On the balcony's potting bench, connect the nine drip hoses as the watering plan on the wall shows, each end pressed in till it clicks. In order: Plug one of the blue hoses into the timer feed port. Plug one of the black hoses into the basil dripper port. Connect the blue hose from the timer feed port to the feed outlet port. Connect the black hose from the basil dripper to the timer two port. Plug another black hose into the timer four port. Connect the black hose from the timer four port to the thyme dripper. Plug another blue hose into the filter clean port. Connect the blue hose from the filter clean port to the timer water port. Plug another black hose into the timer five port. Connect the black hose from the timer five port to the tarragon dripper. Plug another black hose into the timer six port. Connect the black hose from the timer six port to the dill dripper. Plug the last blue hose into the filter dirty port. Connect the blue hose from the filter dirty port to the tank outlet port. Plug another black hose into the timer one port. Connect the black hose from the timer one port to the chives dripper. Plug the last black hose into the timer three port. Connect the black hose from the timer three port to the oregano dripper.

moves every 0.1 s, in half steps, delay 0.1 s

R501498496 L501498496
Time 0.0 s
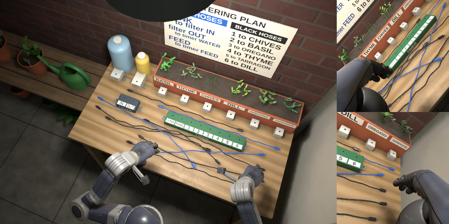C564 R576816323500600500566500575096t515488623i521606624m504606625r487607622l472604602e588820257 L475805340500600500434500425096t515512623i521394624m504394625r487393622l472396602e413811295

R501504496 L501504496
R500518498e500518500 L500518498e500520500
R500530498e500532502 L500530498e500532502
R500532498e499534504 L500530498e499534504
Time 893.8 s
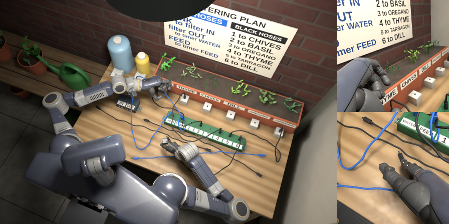C564 R493850355449579466519549585048t569588587i534644596m505657597r477648593l451624582e563820292 L494822427562574476428542444026t516481606i516425608m506456574r490460566l479461559e368806406

R498472498
R498490498
hold
hold
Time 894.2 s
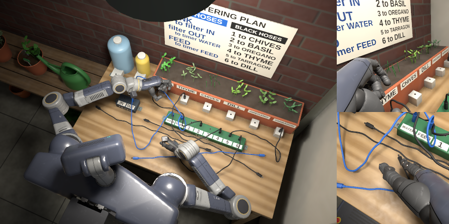C564 R493847355449579465519550585048t569588587i534644596m505657597r477648593l451624582e564819294 L494822427562574476428542444026t516481606i516425608m506456574r490460566l479461559e368806406

hold
Rt504490506i498497503m500497503r500499502
Rt502461524i495486515m501488512r502479519l501492508
Rt480429537i492472523m501468523r508427525l510460523
Rt449416529i492471520m501461522r512399491l523426507
Rt447438514i495477513m500465515r510420453l525428472
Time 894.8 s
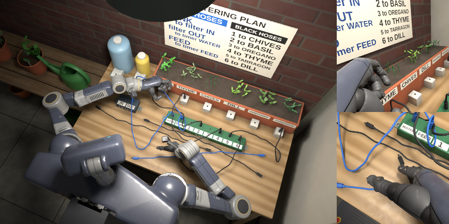C564 R493847355449579465519550585077t563537618i528623616m506635616r482598621l458599601e564819294 L494822427562574476428542444026t516481606i516425608m506456574r490460566l479461559e368806406

Rt464465499m500479505r505465450l512456457
Ri499495502l506489473
Rt495495498r500500492l503500490
Rl501500496
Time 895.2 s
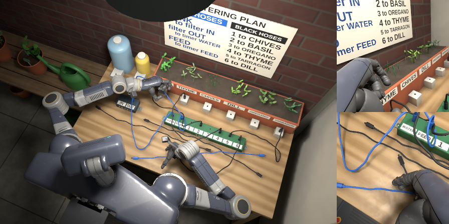C564 R493847355449579465519550585096t517489623i524606624m506607625r490540568l478539563e564819294 L494822427562574476428542444026t516481606i516425608m506456574r490460566l479461559e368806406

Rt498510501i500495501m500495500
hold
Rt499509501i500494501m500495500
Rt500507500i500495500m500495500
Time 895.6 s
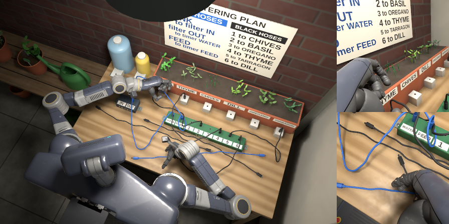C564 R493847355449579465519550585091t515496624i524601625m506603625r490540566l478539560e564819294 L494822427562574476428542444026t516481606i516425608m506456574r490460566l479461559e368806406

Rt500507500i500495500m500495500
Rt500506500i500496500m500495500
Rt500508500i500495500m500495500
Rt500508500i500495500m500495500
